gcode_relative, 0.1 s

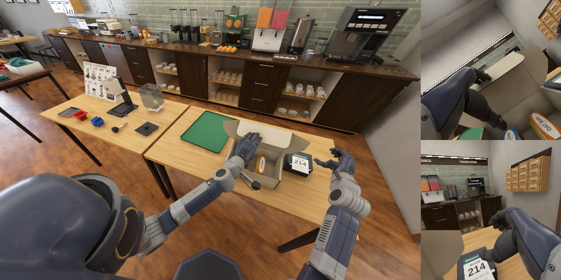R 637 -274 211, 77 32 -56, 60 -66 45, 60, tips 15 10 125, 21 84 125, 4 84 125, -12 85 122, -27 86 109. L 582 10 190, 78 -20 -60, -58 14 -80, 96, tips 15 12 123, 21 -101 126, 4 -109 125, -13 -107 122, -28 -104 102. Base. Camera 107 31 680, 65 27 -71, 39 -92 0

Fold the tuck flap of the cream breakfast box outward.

T1 G91 G1 X0.0 Y0.0 Z0.0 A0.0 B0.0 C0.0 S60.1
T2 G91 G1 X4.7 Y0.6 Z-1.6 A1.0 B3.8 C0.0 S96.0
